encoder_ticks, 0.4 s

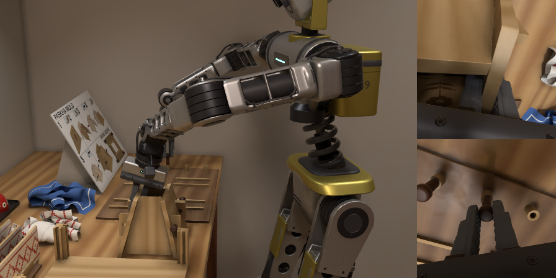R joints 36 80 -65 80 -96 61 72, 350 -543 819, 0 -3 -100, -95 -31 1, 16. L joints 82 10 -112 82 70 -58 -23, 485 -5 849, 26 -7 -96, 93 -24 27, 11. Torso joints 467. Base. Camera 524 1278 1388, -17 -95 -27, -98 17 0
2458,2956,1312,2955,958,2738,2864,16,2980,2162,770,2977,2840,1384,1789,11,467,0,0,2048

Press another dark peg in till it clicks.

2467,2976,1321,2979,962,2758,2870,0,2978,2160,769,2973,2840,1386,1787,0,467,0,0,2048
